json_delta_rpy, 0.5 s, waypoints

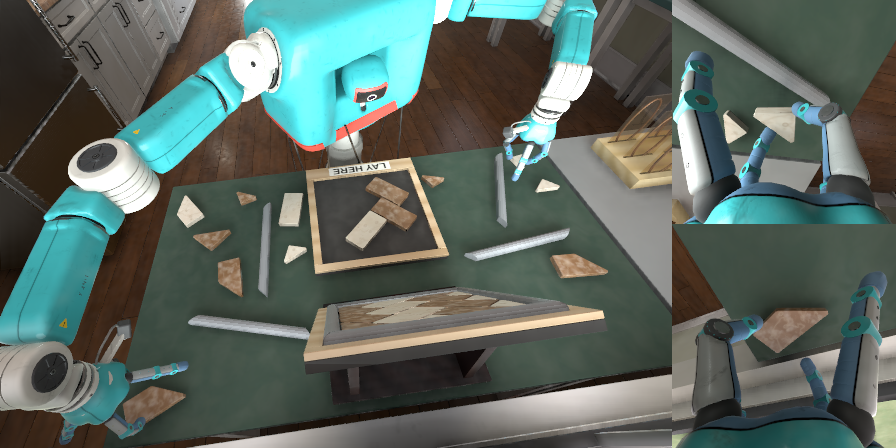R 385 -747 59, 1 0 -100, 100 -5 1, 63, tips 0 -39 123, 90 0 114, 0 38 123, -96 0 108. L 439 260 55, -2 0 -100, -90 -44 2, 30, tips 0 21 124, 86 0 116, 0 -22 124, -87 0 115. Base. Camera 658 -485 629, -50 32 -81, 60 80 -5

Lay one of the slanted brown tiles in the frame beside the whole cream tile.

{"right": {"position": {"x": -0.1, "y": -0.3, "z": -0.3}, "grip": 0.51, "thumb": {"thumb_x": 0.0, "thumb_y": 0.1, "thumb_z": 0.3}, "index": {"index_x": 4.1, "index_y": 0.0, "index_z": -3.6}, "middle": {"middle_x": 0.0, "middle_y": 0.7, "middle_z": 0.2}, "ring": {"ring_x": -0.3, "ring_y": 0.0, "ring_z": -0.3}}, "left": {"position": {"x": -70.3, "y": -130.3, "z": 19.1}, "rotation": {"roll": -2.6, "pitch": 5.2, "yaw": 15.5}, "grip": 0.12, "thumb": {"thumb_x": 0.0, "thumb_y": -6.9, "thumb_z": -2.4}, "index": {"index_x": -3.2, "index_y": 0.0, "index_z": 2.2}, "middle": {"middle_x": 0.0, "middle_y": 10.0, "middle_z": -3.5}, "ring": {"ring_x": 5.0, "ring_y": 0.0, "ring_z": 3.0}}, "base": {"forward": -0.1, "left": 0.0, "turn_left": 0.0}}
